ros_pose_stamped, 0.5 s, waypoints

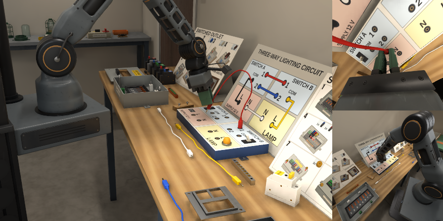R 517 -172 99, 18 -26 -95, -82 -58 0, 11. Base. Camera -266 -1045 492, 54 77 -35, 82 -57 1
pose: {position: {x: 0.5171, y: -0.1715, z: 0.0985}, orientation: {x: 0.876, y: -0.454, z: 0.144, w: 0.076}}
gripper: {position: 0.0106}
base: {forward: 0.0000, left: 0.0000, turn_left: 0.000}

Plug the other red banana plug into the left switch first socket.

pose: {position: {x: 0.5685, y: -0.1969, z: 0.0924}, orientation: {x: 0.831, y: -0.463, z: 0.270, w: 0.148}}
gripper: {position: 0.0000}
base: {forward: 0.0002, left: 0.0000, turn_left: 0.000}
